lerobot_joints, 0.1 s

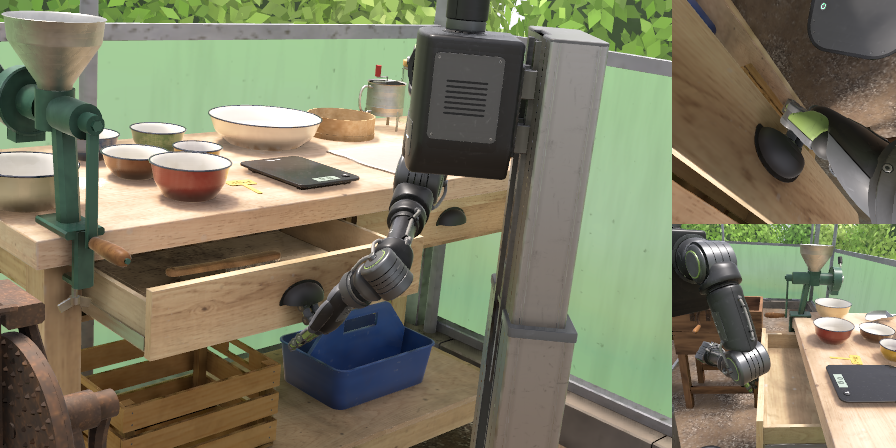R joints 2 32 99 107 139 -100 -63, 276 -102 750, 82 -57 0, 1 0 -100, 0, tips 51 88 69, 22 37 90, 4 41 94, -16 125 96, -37 110 81. Torso joints 815. Camera 186 1542 1379, 2 -96 -28, -100 -5 8
{"j1.pos": 1.6, "j2.pos": 31.8, "j3.pos": 99.4, "j4.pos": 106.7, "j5.pos": 139.0, "j6.pos": -100.3, "j7.pos": -63.2, "grip.pos": 0, "thumb_x.pos": 50.7, "thumb_y.pos": 88.1, "thumb_z.pos": 68.9, "index_x.pos": 22.2, "index_y.pos": 37.1, "index_z.pos": 89.9, "middle_x.pos": 3.8, "middle_y.pos": 40.8, "middle_z.pos": 93.7, "ring_x.pos": -15.9, "ring_y.pos": 124.7, "ring_z.pos": 96.0, "little_x.pos": -36.8, "little_y.pos": 109.9, "little_z.pos": 80.9, "t1.pos": 815.3}

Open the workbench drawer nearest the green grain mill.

{"j1.pos": -2.1, "j2.pos": 27.9, "j3.pos": 99.7, "j4.pos": 104.4, "j5.pos": 134.9, "j6.pos": -101.2, "j7.pos": -63.6, "grip.pos": 0, "thumb_x.pos": 50.3, "thumb_y.pos": 87.9, "thumb_z.pos": 69.5, "index_x.pos": 21.2, "index_y.pos": 32.1, "index_z.pos": 84.9, "middle_x.pos": 5.8, "middle_y.pos": 42.8, "middle_z.pos": 96.7, "ring_x.pos": -16.0, "ring_y.pos": 126.3, "ring_z.pos": 94.7, "little_x.pos": -37.1, "little_y.pos": 109.6, "little_z.pos": 81.4, "t1.pos": 815.5}
